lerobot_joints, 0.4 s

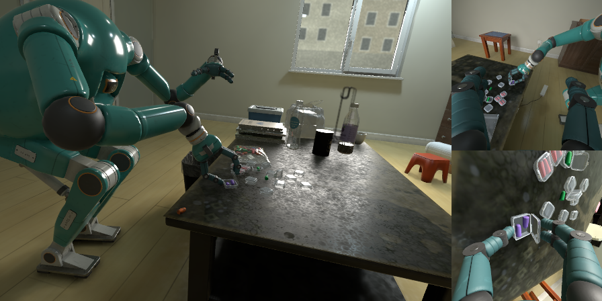R joints 71 61 -48 120 -156 69 -120, 587 -152 36, 60 15 -78, 76 20 62, 42, tips 0 -29 145, 12 30 147, -12 30 146. L joints 59 51 16 114 -64 81 -129, 502 149 326, 4 -97 -24, -100 -5 4, 126, tips 0 75 145, 12 -74 147, -12 -74 147. Torso joints 136. Camera 577 -879 337, 0 96 -29, 100 2 7
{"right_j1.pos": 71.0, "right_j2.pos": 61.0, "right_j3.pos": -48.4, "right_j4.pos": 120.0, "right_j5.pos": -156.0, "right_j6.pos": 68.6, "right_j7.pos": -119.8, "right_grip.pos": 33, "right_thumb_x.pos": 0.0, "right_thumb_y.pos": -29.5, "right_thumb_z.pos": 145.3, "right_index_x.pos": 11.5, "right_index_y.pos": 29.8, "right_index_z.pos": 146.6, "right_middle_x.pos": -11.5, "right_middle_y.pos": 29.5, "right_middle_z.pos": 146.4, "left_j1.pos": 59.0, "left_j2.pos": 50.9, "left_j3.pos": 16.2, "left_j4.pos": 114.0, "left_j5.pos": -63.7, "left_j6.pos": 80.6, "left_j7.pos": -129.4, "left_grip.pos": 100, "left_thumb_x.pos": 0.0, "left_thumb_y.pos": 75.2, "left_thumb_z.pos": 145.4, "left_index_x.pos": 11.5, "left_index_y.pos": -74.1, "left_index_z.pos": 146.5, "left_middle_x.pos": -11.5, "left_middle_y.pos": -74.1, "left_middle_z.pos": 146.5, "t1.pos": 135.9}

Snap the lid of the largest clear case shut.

{"right_j1.pos": 68.9, "right_j2.pos": 61.3, "right_j3.pos": -48.4, "right_j4.pos": 121.1, "right_j5.pos": -160.1, "right_j6.pos": 67.1, "right_j7.pos": -118.3, "right_grip.pos": 26, "right_thumb_x.pos": 0.0, "right_thumb_y.pos": -23.7, "right_thumb_z.pos": 145.3, "right_index_x.pos": 11.5, "right_index_y.pos": 23.9, "right_index_z.pos": 146.5, "right_middle_x.pos": -11.5, "right_middle_y.pos": 24.5, "right_middle_z.pos": 146.4, "left_j1.pos": 59.0, "left_j2.pos": 51.0, "left_j3.pos": 16.2, "left_j4.pos": 114.0, "left_j5.pos": -63.7, "left_j6.pos": 80.6, "left_j7.pos": -129.4, "left_grip.pos": 100, "left_thumb_x.pos": 0.0, "left_thumb_y.pos": 75.2, "left_thumb_z.pos": 145.4, "left_index_x.pos": 11.5, "left_index_y.pos": -74.1, "left_index_z.pos": 146.5, "left_middle_x.pos": -11.5, "left_middle_y.pos": -74.1, "left_middle_z.pos": 146.5, "t1.pos": 135.9}
